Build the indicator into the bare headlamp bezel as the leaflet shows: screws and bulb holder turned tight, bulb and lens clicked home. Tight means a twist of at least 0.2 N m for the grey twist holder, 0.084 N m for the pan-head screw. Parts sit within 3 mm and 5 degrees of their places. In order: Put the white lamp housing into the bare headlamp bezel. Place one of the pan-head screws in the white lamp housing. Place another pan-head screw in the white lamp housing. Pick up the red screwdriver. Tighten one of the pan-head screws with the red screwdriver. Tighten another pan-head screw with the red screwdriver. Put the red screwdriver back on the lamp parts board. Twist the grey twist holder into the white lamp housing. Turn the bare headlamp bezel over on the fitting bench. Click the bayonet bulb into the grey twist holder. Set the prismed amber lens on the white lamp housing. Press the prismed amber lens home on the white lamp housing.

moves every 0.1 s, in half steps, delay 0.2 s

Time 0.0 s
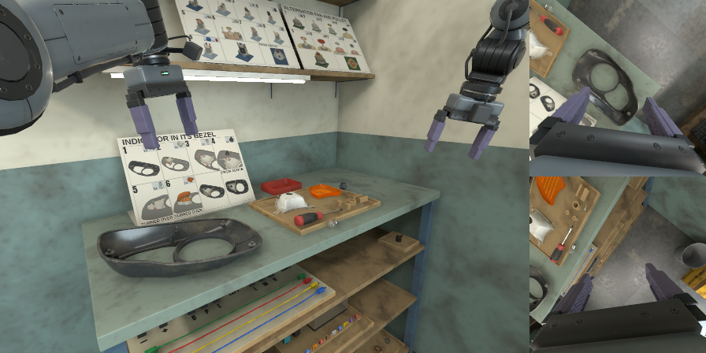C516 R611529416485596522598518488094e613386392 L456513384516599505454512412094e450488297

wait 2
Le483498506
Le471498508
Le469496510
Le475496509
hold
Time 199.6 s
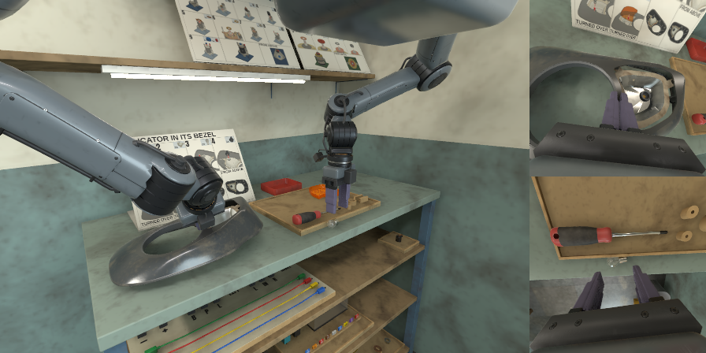C516 R552573440500600500574500568052e617476463 L460568408482570569588480543005e414479326

L500506498502500502500
L500514498
L502516498502500502500
L502512500504500501500
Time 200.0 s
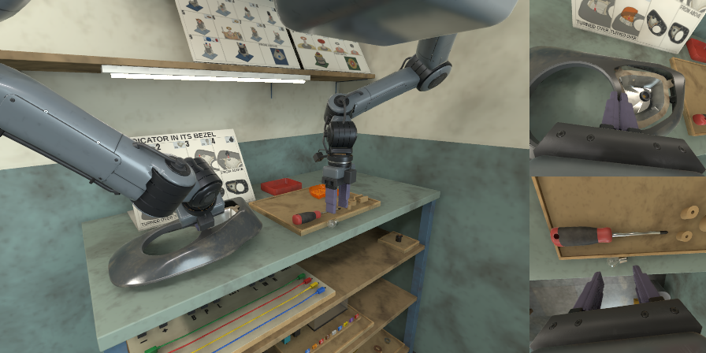C516 R552573440500600500574500568052e617476463 L460569408482569570588481543005e414480326

L502512500
L500510500
L498506500
L500502500
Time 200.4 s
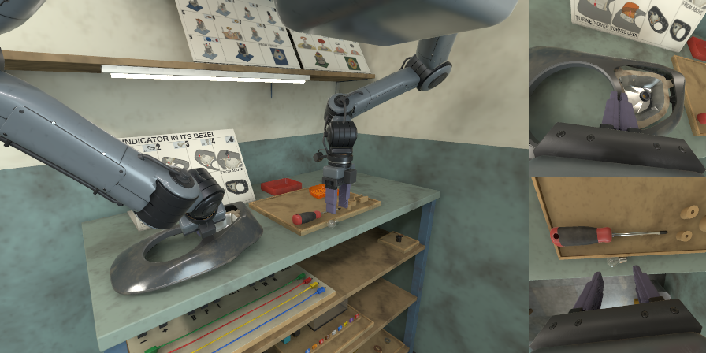C516 R552573440500600500574500568052e617476463 L460572408481568571588480542005e416483327

hold
hold
L500500500
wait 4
L500502500
hold
hold
hold
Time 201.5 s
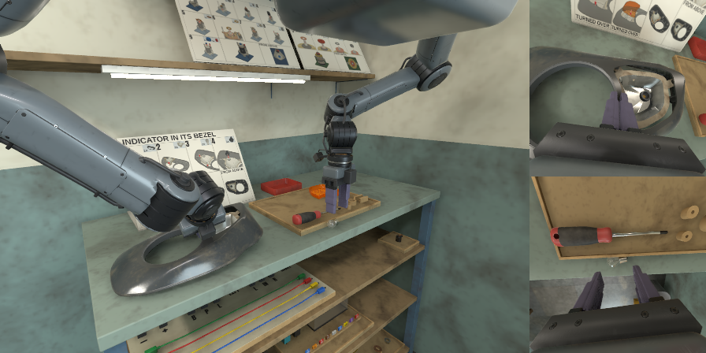C516 R552573440500600500574500568052e617476463 L460573408481568571588480542005e416483327

L500504500
L500506498
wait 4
R500512500500502500500
R500524500500506500500
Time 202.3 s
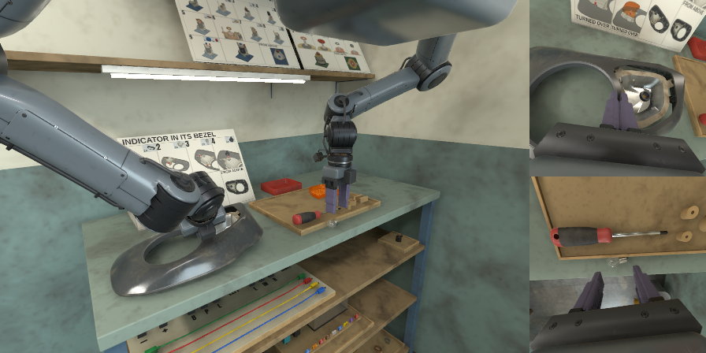C516 R552573440500600500574500568052e617476463 L460573408481567571588480542005e416483327

R500534500500508500500
R500536500500506500500
R500532500500504500500
R500526500
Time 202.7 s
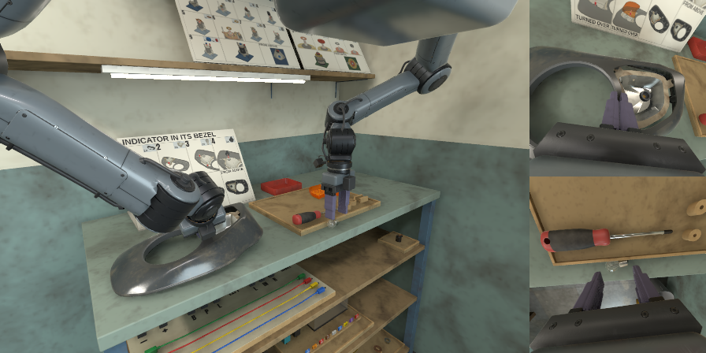C516 R551581440500600500577500564052e617479462 L460573408481567571588480542005e416483327

R500522500
R500520500
R500518500
R500514500
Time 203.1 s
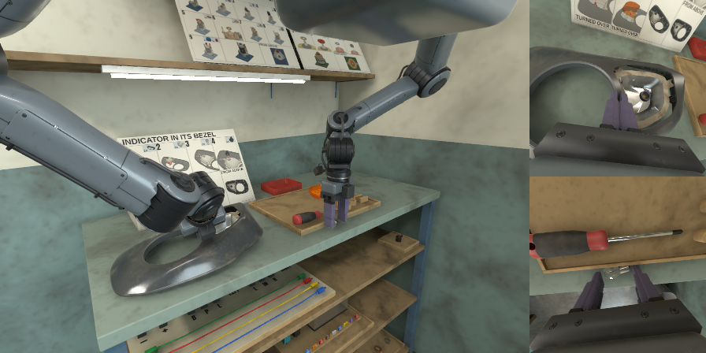C516 R551586440500600500577500564052e616481460 L460573408481567571588480542005e416483327

hold
hold
hold
R502500500500500500497
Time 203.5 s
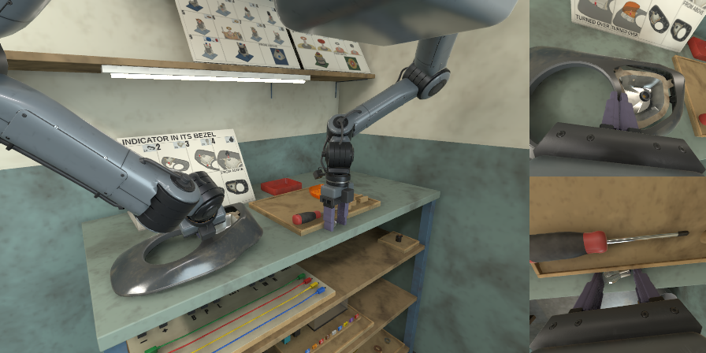C516 R551587440500600500577500564052e615482460 L460573408481567571588480542005e416483327

hold
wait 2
R500500500500500500497
hold
R500500500500500500497
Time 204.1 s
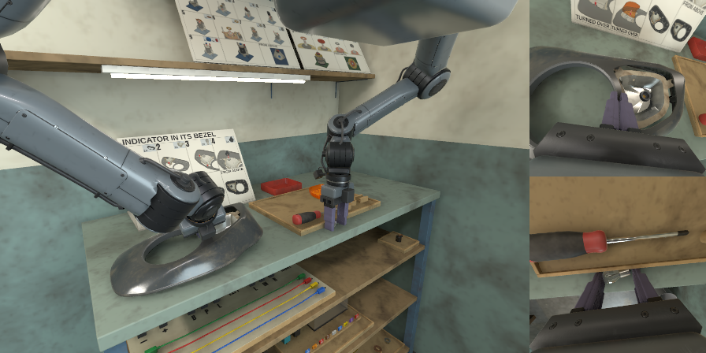C516 R551587440500600500577500564047e616482460 L460573408481567571588480542005e416483327

hold
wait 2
R500484498 L502506498498500500519
R500466500500502500500 L502504498
R500454512500504500500
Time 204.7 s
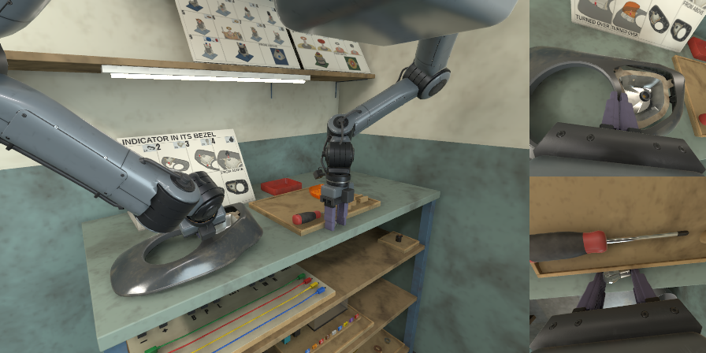C516 R551586440500600500577500564046e616481460 L460573408481567571588480542005e416483327

R500450529496508503500 L502502498
R498458560495516505500
R501474585493518504500 L500500502
R503490604496506501500
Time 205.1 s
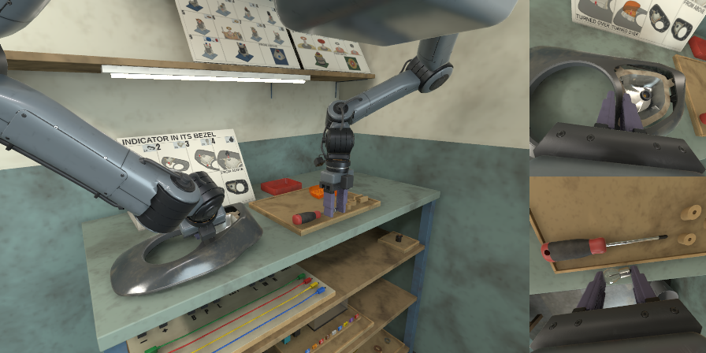C516 R551575450497600498583504556046e619475463 L460573407481568571589481542024e416483327

R504504605502492500500 L498498500
R506516589505486497500 L497488496
R506524566505484497500 L495476497
R503534536504488497500 L493466495
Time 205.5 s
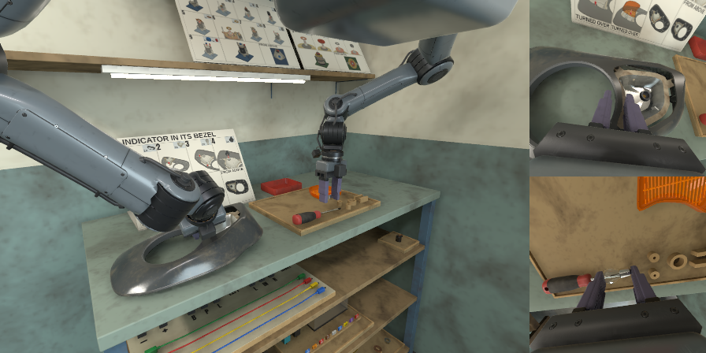C516 R552576469498600498580503559046e618472465 L460572407481568571589481542024e416483326

R500536512 L494460493e489482466
R500530500 L495446487
R500520498 L496436480
L494444483
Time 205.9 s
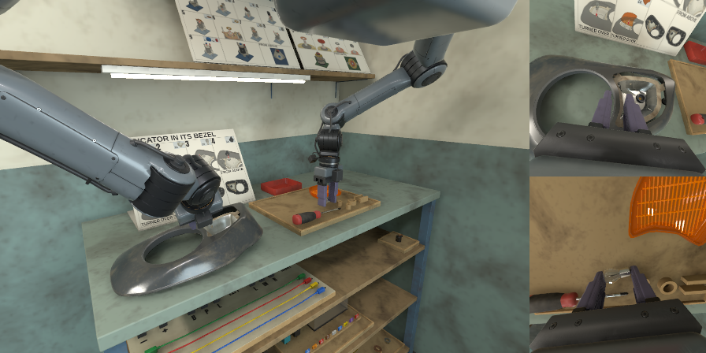C516 R552583474499600499577501564046e615474465 L459563405481568571588481542024e413478320

R500502500502500500512 L496462489
L499482494
hold
hold
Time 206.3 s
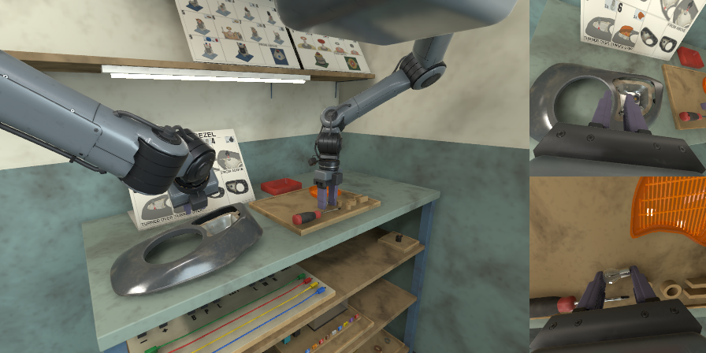C516 R552584474500600500577500564046e615475465 L458554403481568571588481542024e411474315

hold
hold
hold
hold
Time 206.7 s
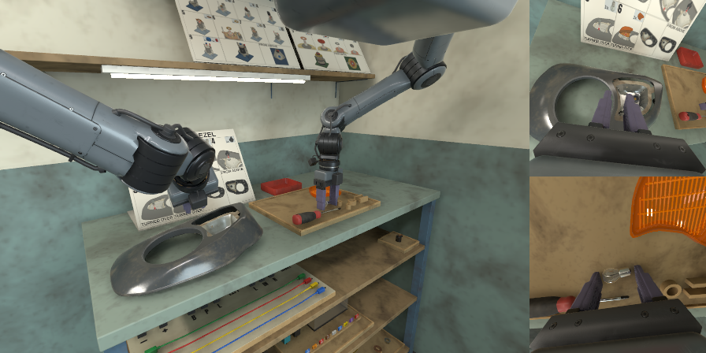C516 R552584473500600500577500564058e615475465 L458554403481568571589481542024e411474315

R500484500
R500468500500500500497
R500458502500496500500
R500458502500488500500
R500472502500470500500
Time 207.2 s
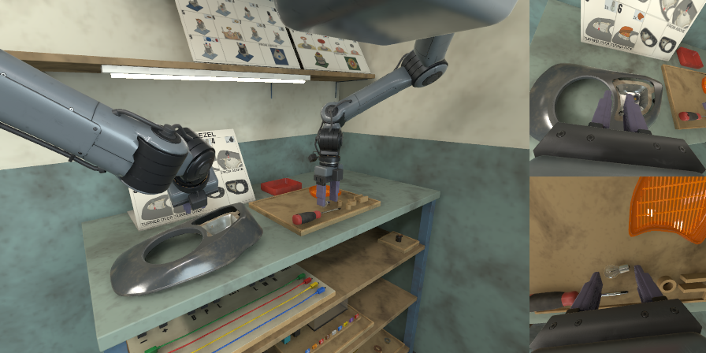C516 R552579474499600500576500565058e616472465 L458554403481568571589481542024e411474315

R501488504500452498497
R501496504500440498500 L500500500
R501494504500432498497e494482511
R503494505500430498500
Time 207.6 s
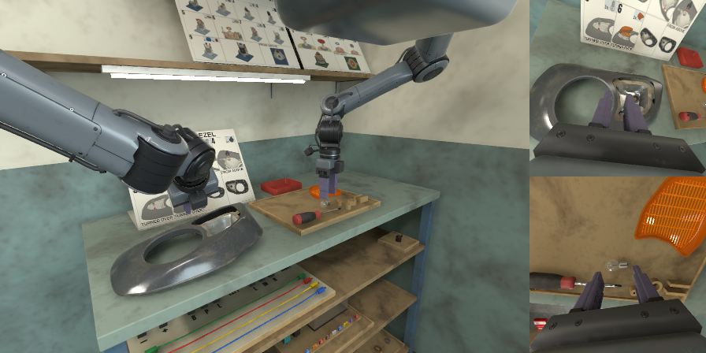C516 R552574474500600500545500589049e617469467 L458554403481568571589481542024e411474315

R502494508500432498497
R501494506500432498500
R501494504500430498497
R501494506500430500500
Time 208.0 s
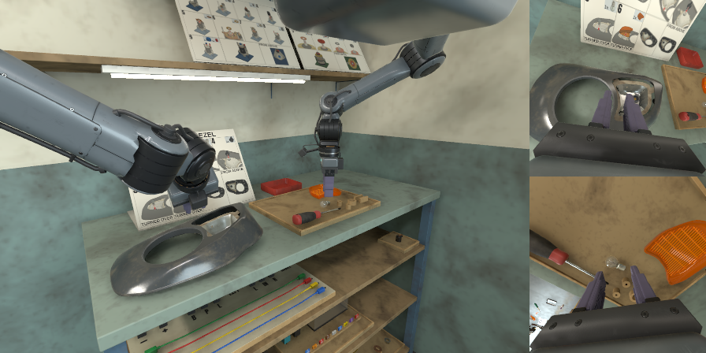C516 R553573476501600501501499600046e615466469 L458554403481568571589481542024e411474315

R503496505500432500497
R503494505500438498500
R501496504500446498497
R499496504500460500500
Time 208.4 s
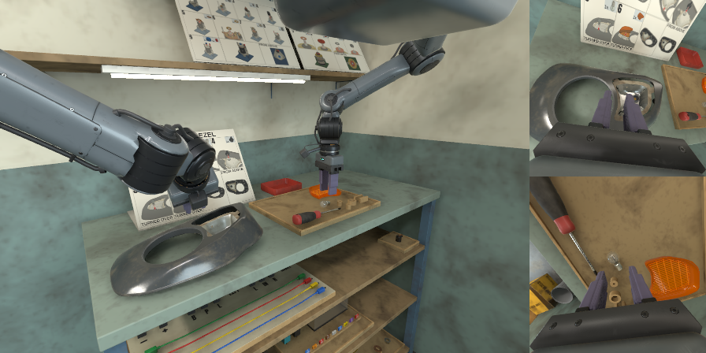C516 R553572477502600501452500587040e615464470 L458554403481568571589481542024e411474315

R502498502500476500497
R502500500500490500500
R500500500500496500497
hold
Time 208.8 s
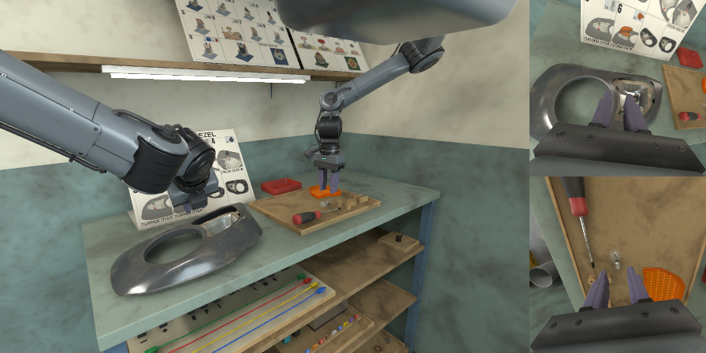C516 R553571477502600502434500575034e615463470 L458554403481568571589481542024e411474315

R498500500500500500497
hold
R500500500500502500497
hold
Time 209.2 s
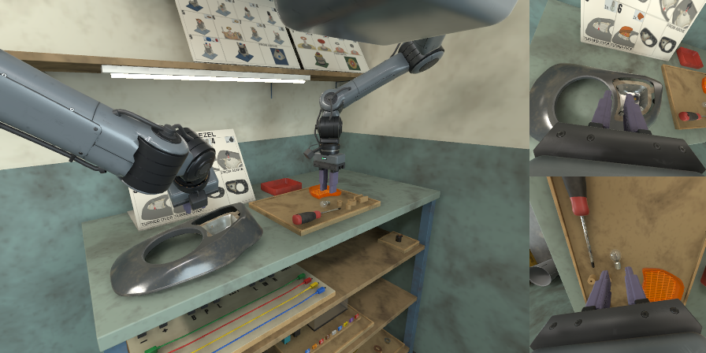C516 R553572477502600502434500575028e615463470 L458554403481568571589481542024e411474315

hold
hold
R500510500502498500500
R500522502
R502532502500496500500
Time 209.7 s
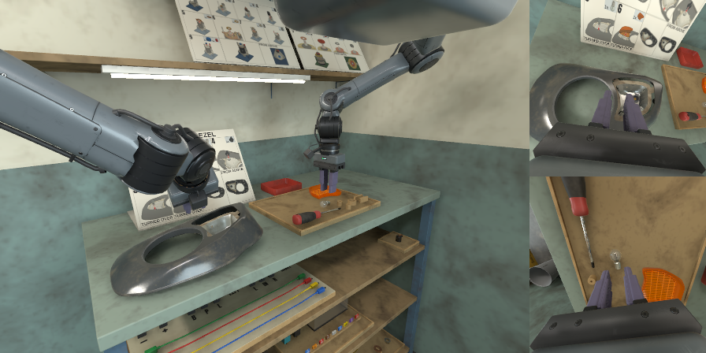C516 R553572477502600502434500575025e615464470 L458554403481568571589481542024e411474315

R502534502
R500528500500498500500
R500522500
R502520500
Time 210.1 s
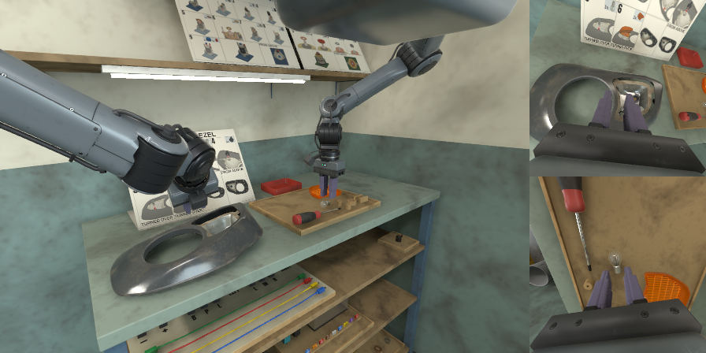C516 R554578478502600502432500574025e613467470 L458554403481568571588481542024e411474315

R502518500
R500516500
R500512500
R500506500
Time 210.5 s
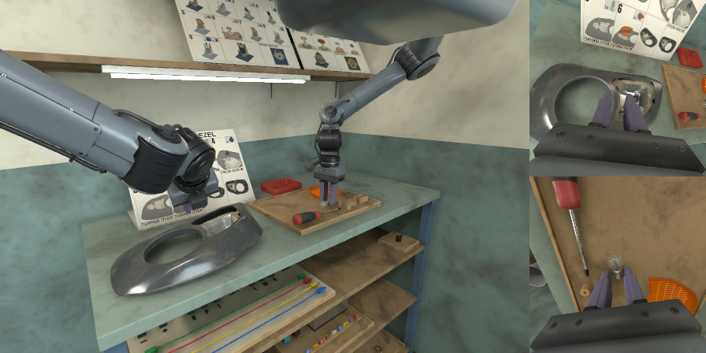C516 R554583478502600502432500574025e612469469 L458554403481568571588481542024e411474315

hold
hold
R500500500500500500495
hold
hold
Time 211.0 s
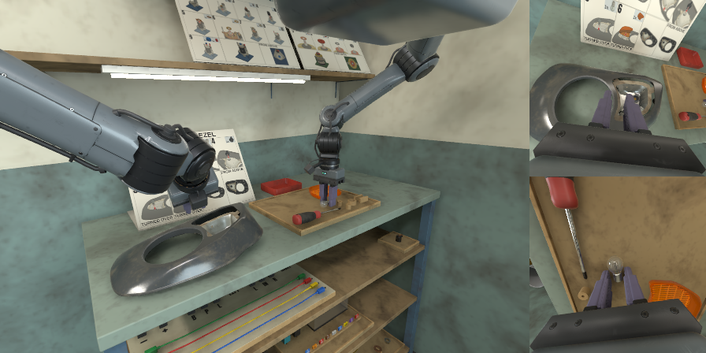C516 R554584478502600502432500574025e611469469 L458554403481568571589481542024e411474315

hold
R500500500500500500495
hold
R500500500500500500495
hold
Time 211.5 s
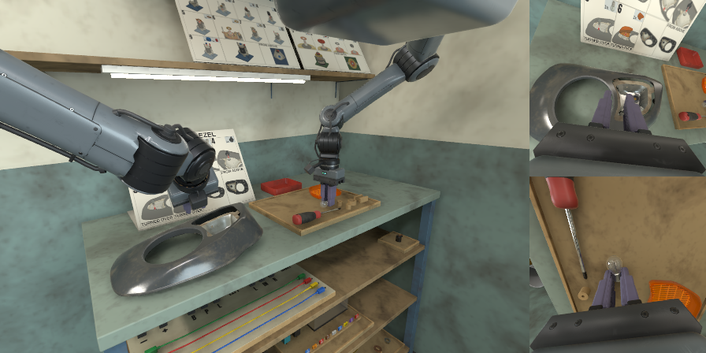C516 R554584478502600502432500574015e611469469 L458554403481568571589481542024e411474315

R500500500500500500495
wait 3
R500488502 L512496510500510500510
R500474502 L525494523500520500500
R500456502 L546488546498536500500
